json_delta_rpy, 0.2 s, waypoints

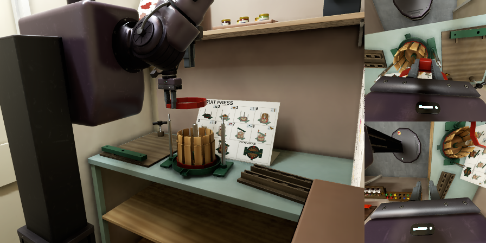R 334 -142 481, 0 0 -100, 99 12 0, 20. L 507 75 300, -1 1 -100, 23 97 1, 29. Base. Camera -394 -600 495, 80 55 -23, 55 -83 -5

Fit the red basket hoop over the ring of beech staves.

{"right": {"position": {"x": -0.4, "y": -0.8, "z": 0.1}, "rotation": {"roll": 0.1, "pitch": 0.0, "yaw": 0.0}}, "left": {"position": {"x": -13.4, "y": -42.5, "z": -27.6}, "rotation": {"roll": -0.5, "pitch": -0.4, "yaw": 6.5}, "grip": 0.00}, "base": {"forward": 0.0, "left": -0.1, "turn_left": 0.0}}
